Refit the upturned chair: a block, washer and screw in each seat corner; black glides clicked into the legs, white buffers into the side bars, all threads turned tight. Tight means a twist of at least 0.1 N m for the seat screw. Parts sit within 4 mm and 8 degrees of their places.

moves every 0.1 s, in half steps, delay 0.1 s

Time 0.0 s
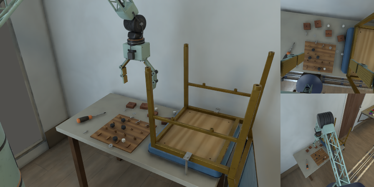C526 R488627544500600500583500445176e430452495

hold
B500500503
B500500511
B500500522
B500500533
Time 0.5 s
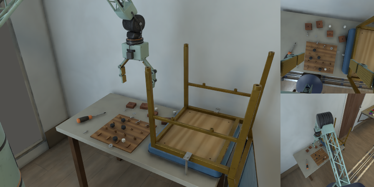C526 R485627547500600500584500446176e429452496

B500500543
B500500553
B500500561
B500500567
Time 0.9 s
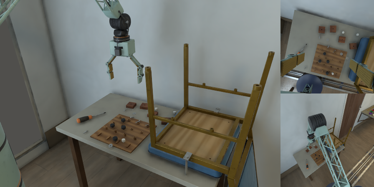C526 R464627567500600500591500459176e417452508

B500500572
B500500576
B500500578
B500500578
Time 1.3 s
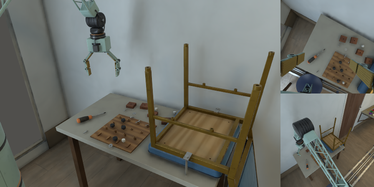C526 R426627593500600499598500480176e394452524

B500500577
B500500574
B500500570
B500500564
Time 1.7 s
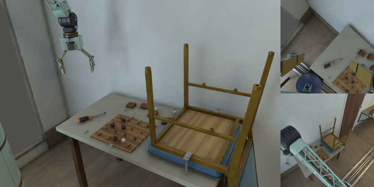C526 R382627609501600499600499503176e366452536

B500500557
B500500549
B500500539
B500500528
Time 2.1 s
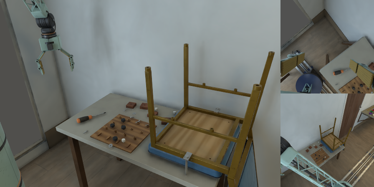C526 R348627615501600499598499520176e343452540

B500500518
hold
hold
hold
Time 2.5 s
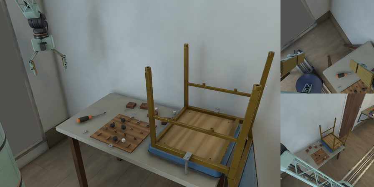C526 R339627615501600500597499524176e335452540

R500504500500500500500 B500500501
R500514500e497514500
R497528500e497530500
R500542500e499542501
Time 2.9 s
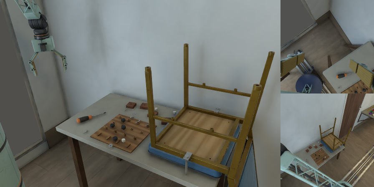C526 R339629615501600500597499524176e335453540

R500550500e500546506
R500548500e500544503
R500544500e499542501
R500540500e500540500
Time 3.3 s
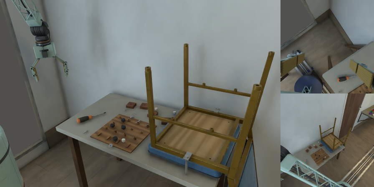C526 R339639616501600500597499524176e335462541

R500538500e499538499
R500540500e499540499
R500540500e499540499
R500540500e499540499
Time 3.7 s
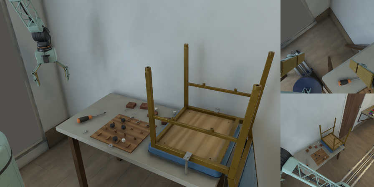C526 R339649616501600500597499524176e335471541

R500538500e499540499
R500532500e499536496
R500520500e499524493
hold
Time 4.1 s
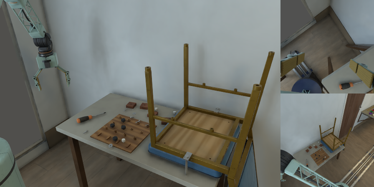C526 R339656615501600500597499524176e335480540

hold
hold
hold
hold
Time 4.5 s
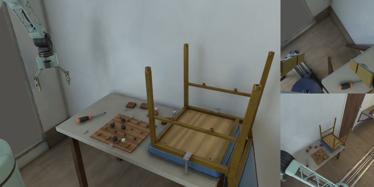C526 R339656616501600500597499524176e335481540

R520504495497498497460
R543510490493496493460
R573516485488494490460
R596518480483490488500
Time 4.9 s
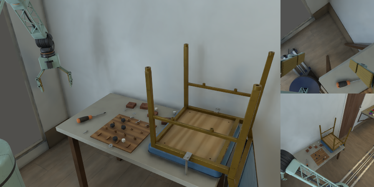C526 R345658614504600497596497526170e337482541

R613522478481488485460
R616524475478488482460
R618524475478490482460
R620524477478490482460
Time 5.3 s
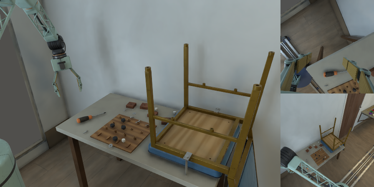C526 R369662609514598483593493535124e346489546

R618524475478488482460
R618524475477488481460
R618524475477488481460
R617524476478488482460
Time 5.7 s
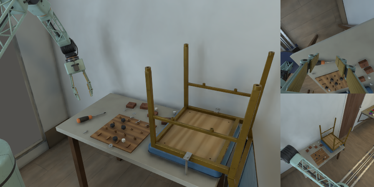C526 R395667604525592469589491544067e357500552

R617524476478488482470
R618524475477488481500
R618524475475488482500
R618522475477488483500
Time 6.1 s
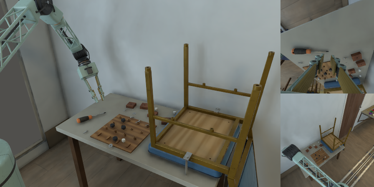C526 R421672598536582456584491553030e368513557

R618524475477488483500
R617524476475488485500
R617524476474488483500
R617522476474490483500
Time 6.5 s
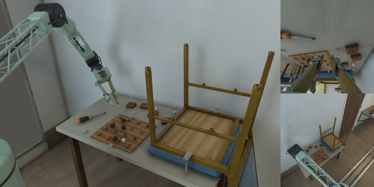C526 R447677593545571445580495560030e380530561

R613522478475490485500
R603522479478490488500
R577516483483490488500
R550512489489492491500
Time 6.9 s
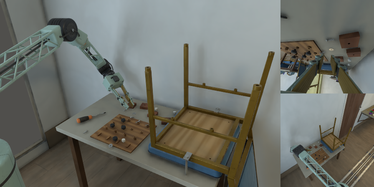C526 R470681588552557437577501564030e391549563

R523504495
R508502500497496494500
hold
R499502501
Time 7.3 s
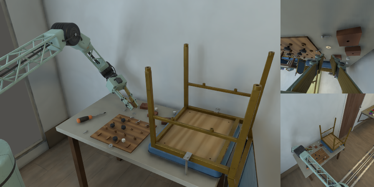C526 R475682587556553436575501566030e394555564

R500502500
R499514501
R497528500501500501500
R497536500
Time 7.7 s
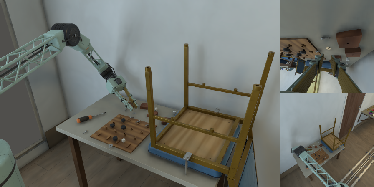C526 R474684587556553436575500566030e393556564

R500534500
R500526500
R500514500
hold
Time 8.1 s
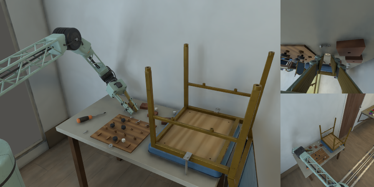C526 R474691587556553436575500566030e394561565

hold
hold
R500502500501500499490
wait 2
R500502500501500501500
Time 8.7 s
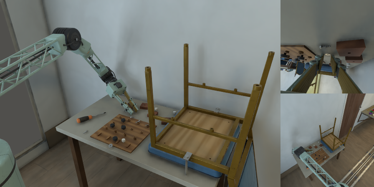C526 R474691587556552436575499566030e394562565

hold
R500502500
hold
hold
hold
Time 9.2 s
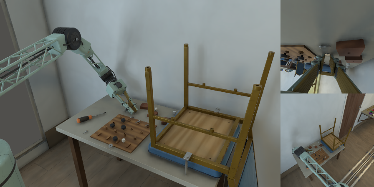C526 R474691587556553437575500566022e394561565

R500500500
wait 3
R500486500
R501470501500498500500
R508456509501494501500
R519454518503486503500
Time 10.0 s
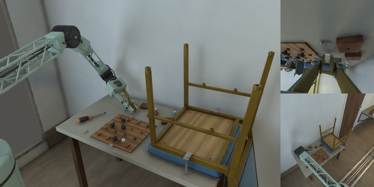C526 R474686587557553437574500567022e393558565

R538468536503470503500
R556482552503454503500
R563492559500448500500
R560490559500450497500
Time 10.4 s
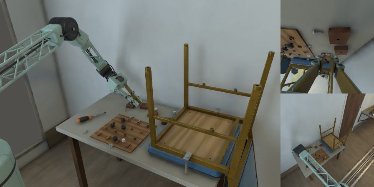C526 R484680596570555454555500583022e393548562

R543496547499460496500
R526496531499472496500
R511498517
R504500504501494499500
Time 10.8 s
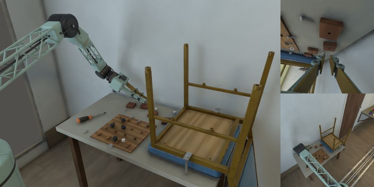C526 R492679605580553471533501594022e394543560

hold
R500500500
R499500501
R497504500
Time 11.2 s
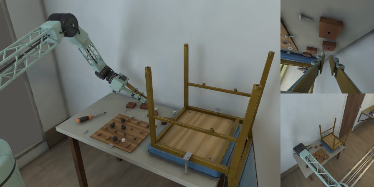C526 R493679605581553473532500595022e394543560

R496510501
R496516501
R499520501
R500520500501500499500
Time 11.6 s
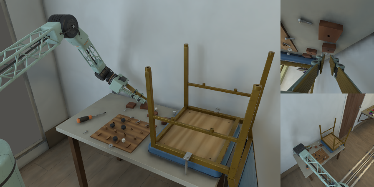C526 R492682605581553473532500595022e394544561

R500518500
R500514500
R500508500
R500504500
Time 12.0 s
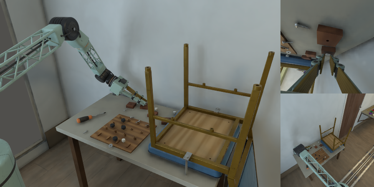C526 R492685605581552473532500595022e394547562

hold
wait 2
R500498500
hold
R499498499
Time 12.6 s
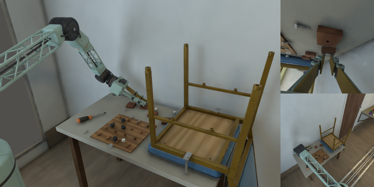C526 R492685605581552473532500595022e394548562

hold
R500500500
R500502500
R500502500
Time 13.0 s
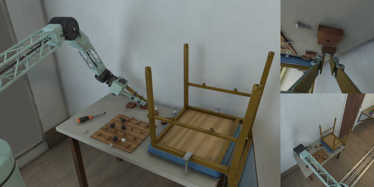C526 R492685605581552473532500595022e394547562

hold
hold
hold
R500500500499500501505
hold
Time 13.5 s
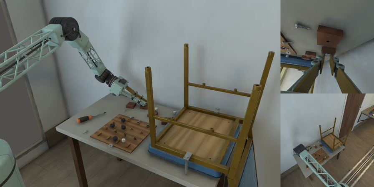C526 R492685605581552473532500595022e394548562

R500500500500500500500
hold
hold
hold
R500484500
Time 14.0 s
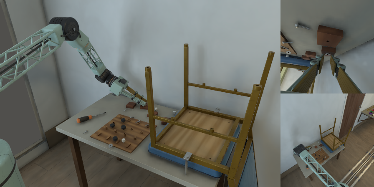C526 R492685605581553473532500595027e394548562

R500470497500502500503
R501466480500508500500
R503474459497516500500
R504484428494526497500
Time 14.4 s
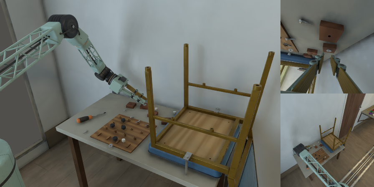C526 R492681603580552471534500594030e394544561

R504498404490536495500
R506506388486540491500
R506504383485542487500
R505504381484542482500
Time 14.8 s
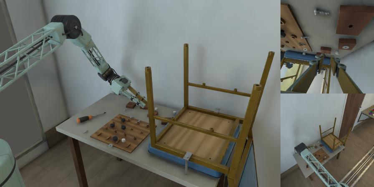C526 R493679584573548451554503584030e399546559

R503504383482542481500
R504504390481538479500
R504504401481532479500
R503504427484524482500
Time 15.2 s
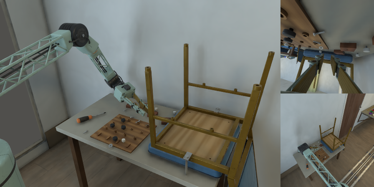C526 R494679559561533428576503565030e407557557

R502500452488516487500
R500502476
hold
hold
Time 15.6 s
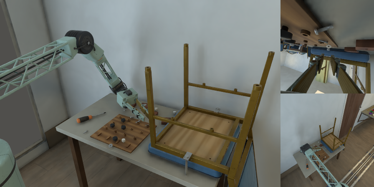C526 R494680548554523419583500556030e412565556

hold
hold
hold
R500514500501500499500
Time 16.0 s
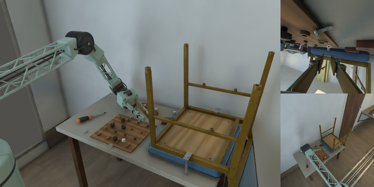C526 R494680548554522419583500556030e412566556

R499528501503500500500
R499534501
R500532500
R500524500
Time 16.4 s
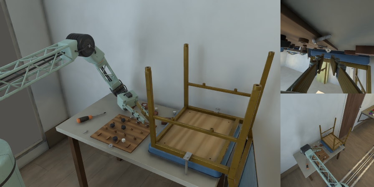C526 R494684548554523419583500555030e413570557

R500514500
R500506500
hold
R500500500
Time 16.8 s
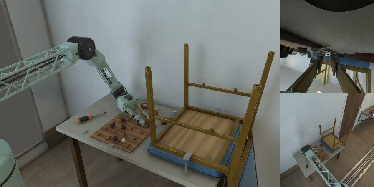C526 R494688548554523419583500555030e413573557

hold
R500500500501500501490
hold
hold
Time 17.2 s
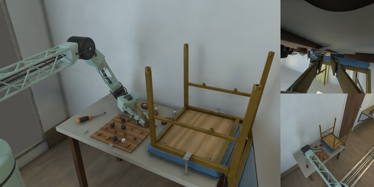C526 R494688548554523419583500556030e413573557

hold
hold
hold
R500500500500500500509
hold
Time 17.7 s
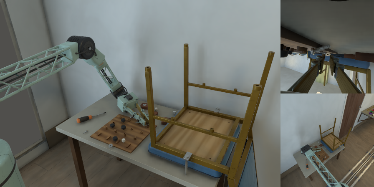C526 R494688548554524419583500556021e413572557

hold
hold
hold
hold
R499482501
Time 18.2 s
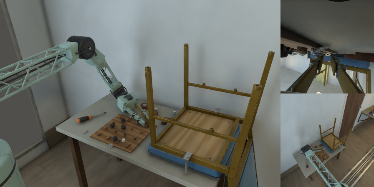C526 R494688548554524419583500556030e413572557

R497464503
R499458501
R503468497500498500500
R503482497
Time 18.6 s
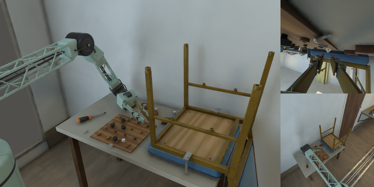C526 R493682548554524420583500556030e412566557

hold
hold
hold
R500514500
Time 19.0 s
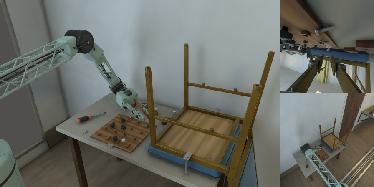C526 R494680548555524420582500557030e412564556

R500528500
R501534499
R500532497499500499500
R500524500
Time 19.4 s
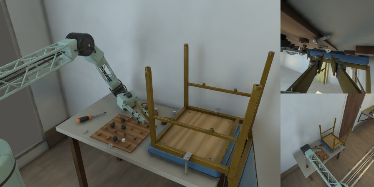C526 R494685548555523420583500556030e413569557

R499516501
hold
hold
hold
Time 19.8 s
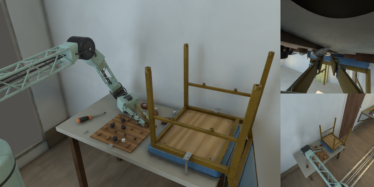C526 R494688548555522419583500556030e413573557

hold
R501500499500500500490
hold
hold
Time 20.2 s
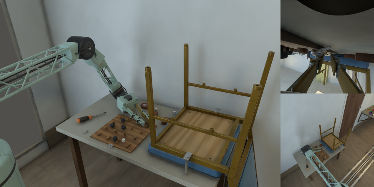C526 R494688548555523420583499556030e413573557

hold
hold
hold
R499492501
R497482503
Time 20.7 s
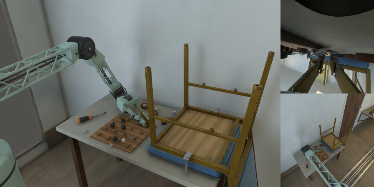C526 R494688548555523420583500556021e413573557

R497468503
R495460507500500503500
R489466526505498506500
R489484526505498506500
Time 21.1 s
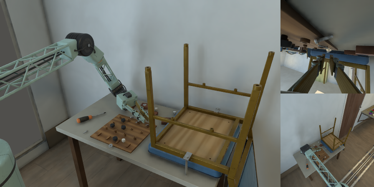C526 R493683548555523420582500557020e412567557

R494496511
hold
R500500500500500500500
hold
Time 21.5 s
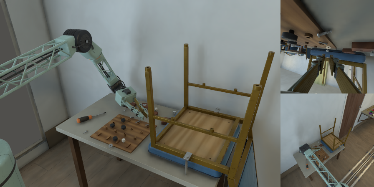C526 R492680552555526421582501558020e410563557

R500500500500500500510
R505506493501504501500
R511512482504512502500
R515520481504514502500
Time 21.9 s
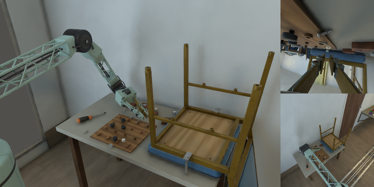C526 R492680552555527421582501557021e410563557

R512526483503510500500
R506526492503504500500
R500526497
R500520500
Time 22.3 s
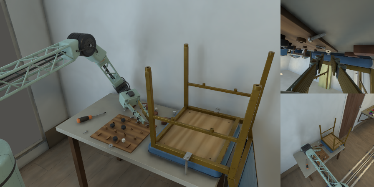C526 R494686548548529417587500550030e415568555

R500512500
R500504500
hold
hold
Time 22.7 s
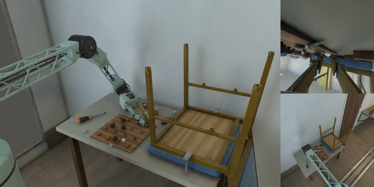C526 R494688548548530418586500550030e415571555

hold
R500500500500500500490
hold
hold
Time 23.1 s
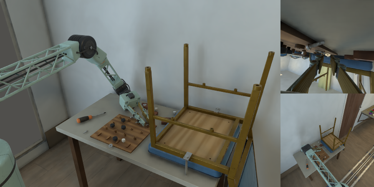C526 R494688548548530418586500551024e415571555

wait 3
R500492500
R500482503
R500468506
R498460510
